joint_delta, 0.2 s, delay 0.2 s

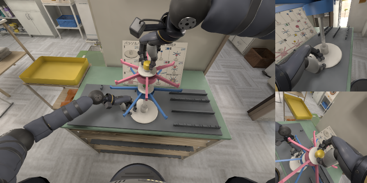R joints 113 36 -90 117 82 -73 60, 473 -35 367, 0 1 -100, 89 45 0, 24, tips 11 24 124, 24 62 125, 7 65 126, -10 41 57, -21 41 52. L joints 36 39 -59 97 88 -42 -12, 457 30 40, -28 -45 -85, -65 74 -18, 13, tips 16 -31 124, 23 -59 125, 6 -60 125, -10 -41 61, -22 -40 55. Torso joints 722. Base. Head 0 51. Camera 126 1 628, 63 0 -78, 0 -100 0

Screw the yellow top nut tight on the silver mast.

R573362441458506275960484t508524493i498488496m499485494r500502499l500501499 L499500498500496500504487t500495499i500500499m500502500r500500500l500501500 T498 B500500500
